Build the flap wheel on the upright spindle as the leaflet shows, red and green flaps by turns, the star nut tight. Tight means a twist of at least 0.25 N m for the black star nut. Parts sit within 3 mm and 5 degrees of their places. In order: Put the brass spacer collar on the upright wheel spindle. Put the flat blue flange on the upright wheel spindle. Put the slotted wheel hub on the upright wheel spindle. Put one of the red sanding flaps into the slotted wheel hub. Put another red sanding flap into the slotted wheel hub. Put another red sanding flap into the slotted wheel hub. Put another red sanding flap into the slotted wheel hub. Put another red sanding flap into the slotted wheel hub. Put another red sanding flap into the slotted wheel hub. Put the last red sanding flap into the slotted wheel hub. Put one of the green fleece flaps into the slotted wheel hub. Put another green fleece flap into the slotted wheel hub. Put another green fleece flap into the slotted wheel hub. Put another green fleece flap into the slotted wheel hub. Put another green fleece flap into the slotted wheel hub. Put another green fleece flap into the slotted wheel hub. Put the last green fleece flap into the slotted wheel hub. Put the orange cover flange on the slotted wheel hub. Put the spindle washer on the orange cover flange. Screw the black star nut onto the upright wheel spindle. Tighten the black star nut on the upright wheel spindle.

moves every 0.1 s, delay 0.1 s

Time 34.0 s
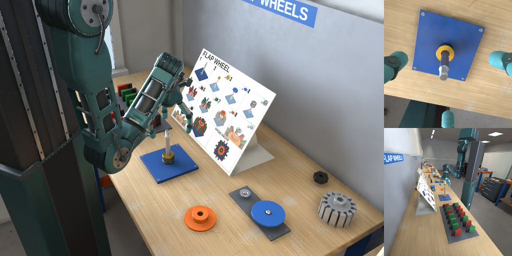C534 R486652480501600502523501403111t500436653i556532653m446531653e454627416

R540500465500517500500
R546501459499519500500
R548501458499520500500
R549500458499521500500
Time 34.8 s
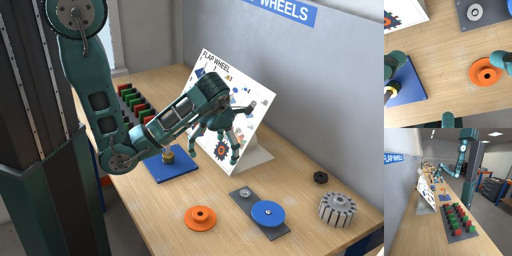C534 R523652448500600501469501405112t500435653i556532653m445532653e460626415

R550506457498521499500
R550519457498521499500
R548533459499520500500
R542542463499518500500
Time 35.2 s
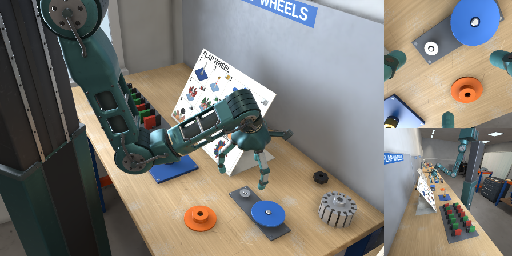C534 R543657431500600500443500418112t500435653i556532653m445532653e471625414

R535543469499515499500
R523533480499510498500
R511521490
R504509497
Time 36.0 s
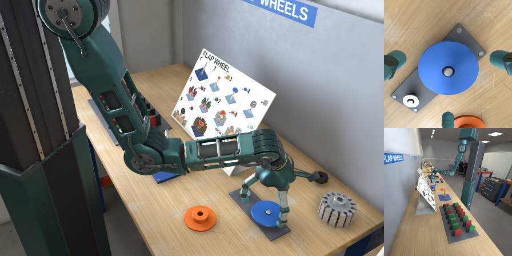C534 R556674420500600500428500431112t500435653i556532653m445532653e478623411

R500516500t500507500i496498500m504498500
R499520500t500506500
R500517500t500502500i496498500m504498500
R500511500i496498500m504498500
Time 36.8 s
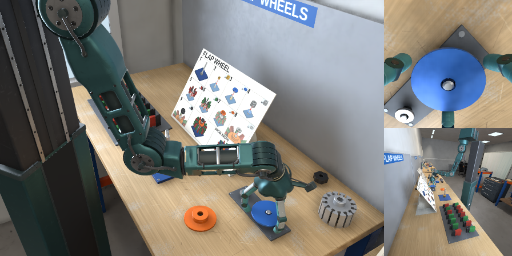C534 R556682420500600500428500431096t500443653i548528653m452528652e477623411

Rt500503500i496498500m504497500
Rt500504500i496498500m504497500
Rt500504500i500500499m499500500
Rt500504500i501500500m499500500
R500499500i496497500m505497500
R499495501t500507499i488493499m513493498
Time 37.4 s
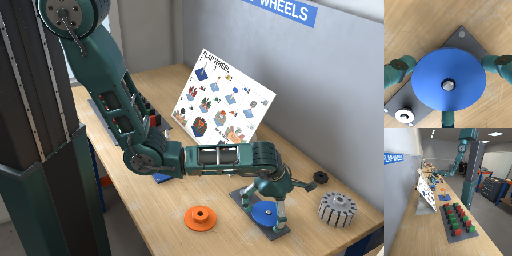C534 R556682420501600500428500431089t500448653i546527652m454526653e477623411

R497489502500499500500t500512498i481489497m519489497
R491475508500496500500t500513498i481489496m519489496
R482461516500492500500
R469452527500487501500
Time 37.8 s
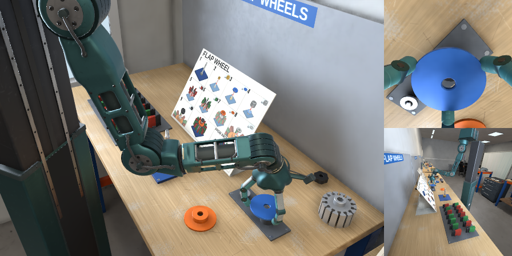C534 R554675422501600500430501428085t500449652i544526652m456525652e476623411

R459451535499483501500i481490497m518490497
R454457540499480501500i481490497
R452466542500479501500
R452479543501479501500
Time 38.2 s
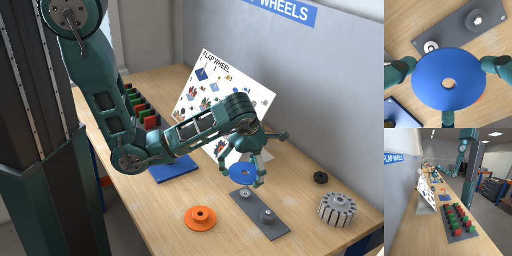C534 R537656436501600499450500413085t500449652i544526652m456525652e469625414

R452491543501479502500
R451498542500479502500
R451500542500479501500
R451500543501479501500i481490497m519491497
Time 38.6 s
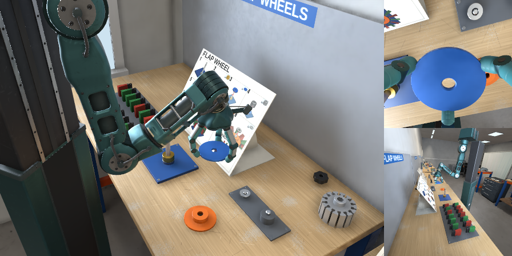C534 R517652453501600499478499402085t500449652i544526652m456525652e460626415

R452500543501479501500i481490497m519491497
R452501543501479501500i481490497m519491497
R453501542501480501500i481490497m519491497
R457500538501482501500i481490497m519491497
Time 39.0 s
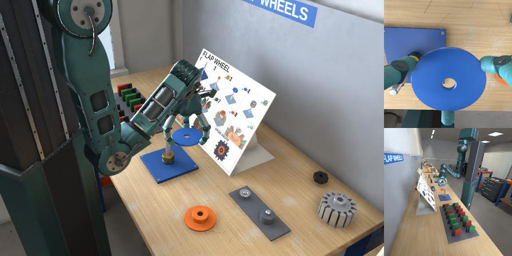C534 R497653470501600499507499400085t500449652i544526652m456525652e455627415

R464500532500485501500i481491497m519491497
R476500521500489501500i481491497m519491497
R487500512501494501500i481491497m519491497
R495500504i481491497m519491497
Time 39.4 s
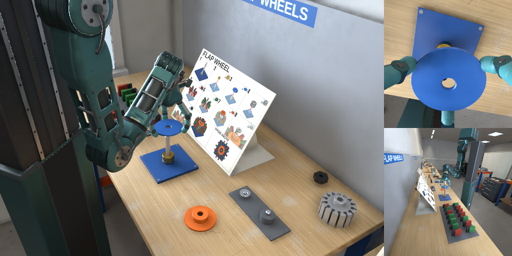C534 R484653481501600499526498404085t500449652i544526652m457525652e455627417

R498500501i481491497m519492497
Ri480491497m519492497
Ri480491497m519492497
Ri480491497m519492497
R500502501500500499500i480491497m519492497
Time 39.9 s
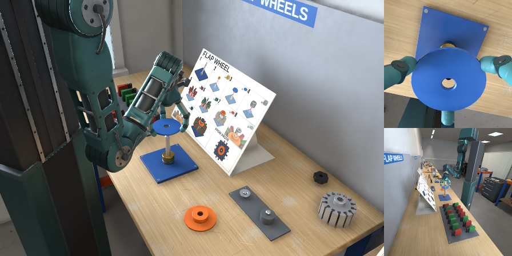C534 R483653482500600500527500404085t500449652i544526652m456525652e455627417

R500504501i480491497m519492497
R500507500i480491497m519492497
R500508500i480491497m520492497
R500510500i480491497m520492497
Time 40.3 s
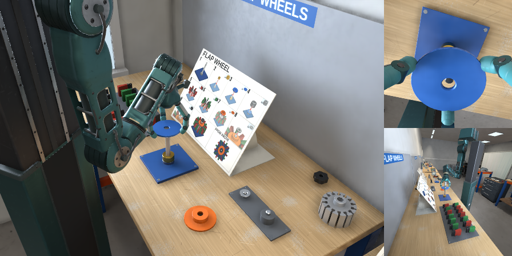C534 R483655482501600500527499404085t500449652i544526652m456525652e454627416

R500510500i480491497m520492497
R500510500i480491497m520492497
R500510500i480491497m520493497
R500511500i480491497m520493497
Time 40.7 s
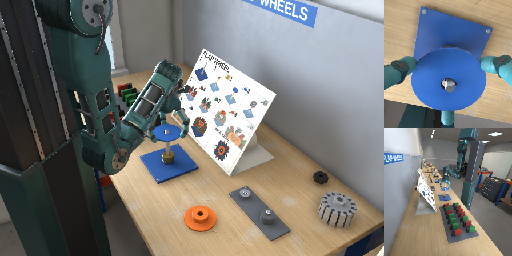C534 R483659482501600499527499404085t500449652i544526652m457525652e453627415

R500510500i480492497m520493497
R500510500i480492497m520493497
R500512500i480492497m520493497
R500518500i480492497m520493497
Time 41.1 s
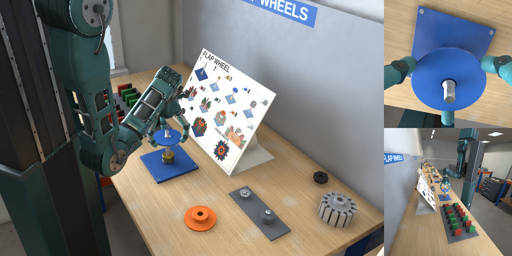C534 R483664482501600500527499404085t500449652i544526652m456525652e452627413

R500524500i480492497m520493497
R500527500i480492497m520493497
R500525500i480492497m520493497
R500519500i480492497m520493497
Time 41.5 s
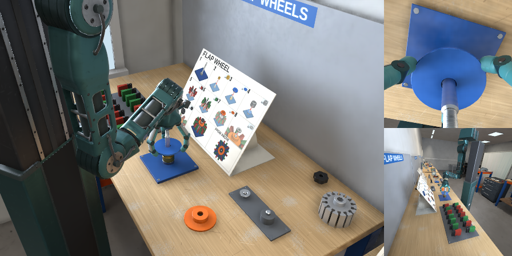C534 R483674482501600499527499404085t500449652i544526652m456525652e451627411

R500513500i480492497m520493497
R500509500i480492497m520493497
R500507500i480492497m521493497
Ri479492497m521493497
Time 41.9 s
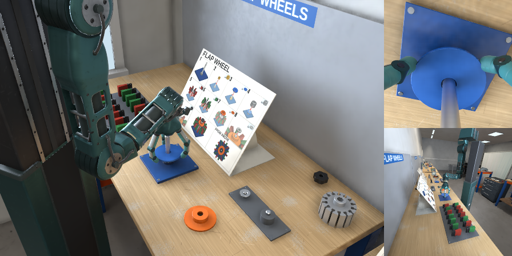C534 R483679482501600499527499404085t500449652i544526652m456525652e451627411

R500501500i479492497m521493497
Ri480492497m521493497
Ri479492497m521494497
Rt500509499i484494498m516495498
Rt500503500i495498500m505498500
R500499500t500499500i501500500m499500500
Rt500499500
R500498500t500498500i501501500m499501500
R500493500t500498500i502501500m498501500
